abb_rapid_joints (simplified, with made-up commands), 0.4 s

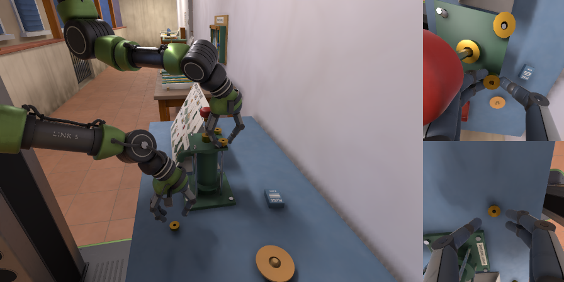R joints -23 -15 78 -31 -30 -134, 366 -133 783, 0 1 -100, -100 1 0, 40, tips 0 -29 145, 12 29 147, -12 28 146. L joints -35 12 78 -28 -61 -133, 529 -36 948, 0 0 -100, 100 9 0, 18, tips 0 17 143, 12 -17 145, -12 -19 146. Torso joints 822. Base. Camera 378 -580 1259, 18 86 -49, 98 -20 1
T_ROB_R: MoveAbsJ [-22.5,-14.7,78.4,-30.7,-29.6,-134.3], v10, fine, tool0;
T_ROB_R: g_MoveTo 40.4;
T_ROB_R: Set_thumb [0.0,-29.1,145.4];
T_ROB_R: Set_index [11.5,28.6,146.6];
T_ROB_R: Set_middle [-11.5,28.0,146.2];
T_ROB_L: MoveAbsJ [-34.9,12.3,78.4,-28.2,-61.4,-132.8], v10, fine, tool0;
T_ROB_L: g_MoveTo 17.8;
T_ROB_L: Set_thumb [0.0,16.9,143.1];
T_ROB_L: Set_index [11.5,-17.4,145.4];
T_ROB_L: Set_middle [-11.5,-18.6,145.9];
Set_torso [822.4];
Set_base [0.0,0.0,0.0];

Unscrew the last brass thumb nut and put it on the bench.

T_ROB_R: MoveAbsJ [-22.6,-14.8,78.5,-30.8,-29.5,-134.1], v10, fine, tool0;
T_ROB_R: g_MoveTo 40.7;
T_ROB_R: Set_thumb [0.0,-29.8,144.9];
T_ROB_R: Set_index [11.5,28.7,146.5];
T_ROB_R: Set_middle [-11.5,29.0,146.1];
T_ROB_L: MoveAbsJ [-37.7,20.8,66.8,-40.1,-88.6,-88.3], v150, fine, tool0;
T_ROB_L: g_MoveTo 3.1;
T_ROB_L: Set_thumb [0.0,-10.7,128.4];
T_ROB_L: Set_index [11.5,7.4,134.6];
T_ROB_L: Set_middle [-11.5,6.5,134.7];
Set_base [-0.1,0.0,0.0];
